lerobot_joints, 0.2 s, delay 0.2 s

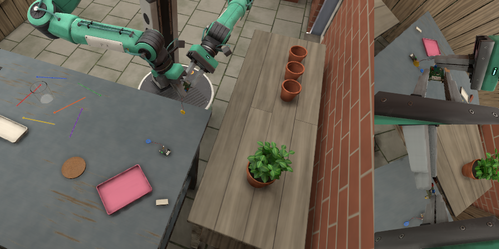R joints 30 61 -40 108 65 -64 105, 583 -346 217, 38 27 -88, 85 26 45, 1. L joints 34 -6 -56 80 -137 39 33, 559 -298 225, 30 -87 -40, -49 -50 71, 29. Torso joints 821. Camera 1060 -678 902, -44 33 -84, 59 80 0
{"right_j1.pos": 30.5, "right_j2.pos": 61.4, "right_j3.pos": -39.6, "right_j4.pos": 108.4, "right_j5.pos": 65.3, "right_j6.pos": -64.5, "right_j7.pos": 105.3, "right_grip.pos": 1, "left_j1.pos": 34.0, "left_j2.pos": -6.1, "left_j3.pos": -56.2, "left_j4.pos": 80.4, "left_j5.pos": -137.3, "left_j6.pos": 39.4, "left_j7.pos": 32.6, "left_grip.pos": 26, "t1.pos": 820.9}

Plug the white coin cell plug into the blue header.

{"right_j1.pos": 30.5, "right_j2.pos": 61.4, "right_j3.pos": -39.5, "right_j4.pos": 108.4, "right_j5.pos": 65.4, "right_j6.pos": -64.5, "right_j7.pos": 105.3, "right_grip.pos": 3, "left_j1.pos": 34.0, "left_j2.pos": -6.1, "left_j3.pos": -56.2, "left_j4.pos": 80.4, "left_j5.pos": -137.3, "left_j6.pos": 39.4, "left_j7.pos": 32.6, "left_grip.pos": 17, "t1.pos": 820.9}
